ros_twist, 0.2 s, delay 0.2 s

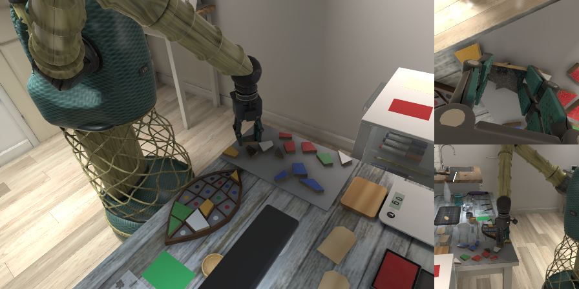R 643 -120 67, 0 0 -100, 84 54 0, 49. Camera 867 -811 668, -34 68 -65, 93 36 -10

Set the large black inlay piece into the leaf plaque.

twist: {linear: {x: -0.062, y: -0.124, z: 0.003}, angular: {x: -0.02, y: 0.04, z: -1.45}}
gripper: {position: 0.043}
